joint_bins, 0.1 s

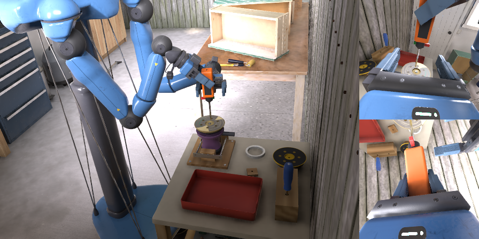R joints -35 20 136 -9 -108 5, 494 36 1145, 68 30 -67, -40 92 0, 46. L joints 16 -7 118 87 -84 111, 459 96 1060, 39 -92 -2, -92 -39 0, 94. Torso joints 684. Base. Camera 1064 -1038 1720, -48 71 -51, 86 50 -11

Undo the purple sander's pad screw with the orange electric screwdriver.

127 128 129 127 128 128 99 128 128 128 128 128 128 255 128 128 128 128
